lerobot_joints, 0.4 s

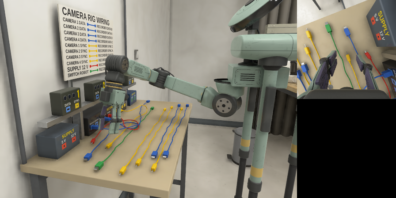R joints 20 103 -74 96 102 -89 11, 681 310 88, 9 25 -96, 93 -36 -1, 56. Torso joints 580. Base. Camera 336 999 381, 25 -94 -23, -97 -26 0
{"j1.pos": 20.0, "j2.pos": 102.8, "j3.pos": -73.8, "j4.pos": 96.3, "j5.pos": 102.3, "j6.pos": -89.0, "j7.pos": 10.8, "grip.pos": 47, "t1.pos": 580.2, "forward.pos": 0.0, "left.pos": 0.0, "turn_left.pos": 0.0}

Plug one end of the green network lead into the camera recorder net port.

{"j1.pos": 6.4, "j2.pos": 101.0, "j3.pos": -76.1, "j4.pos": 87.0, "j5.pos": 101.1, "j6.pos": -88.1, "j7.pos": -2.2, "grip.pos": 47, "t1.pos": 580.7, "forward.pos": 0.0, "left.pos": 0.0, "turn_left.pos": 0.0}
